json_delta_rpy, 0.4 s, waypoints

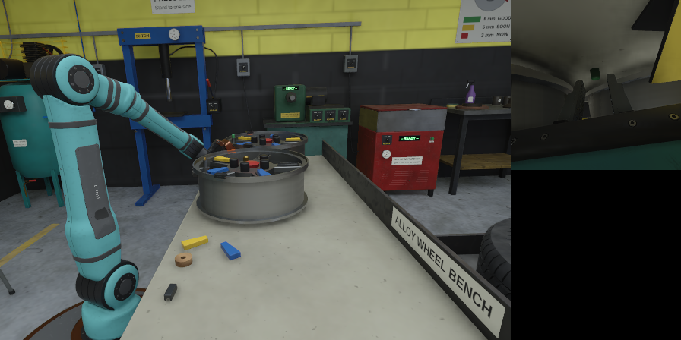R 660 -54 32, 57 -45 -68, 62 79 0, 33. Base. Camera -382 -809 435, 82 49 -28, 51 -86 -3

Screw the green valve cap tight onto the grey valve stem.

{"arm": {"position": {"x": 8.7, "y": -6.6, "z": -10.3}, "rotation": {"roll": 0.0, "pitch": -0.1, "yaw": 0.0}}}
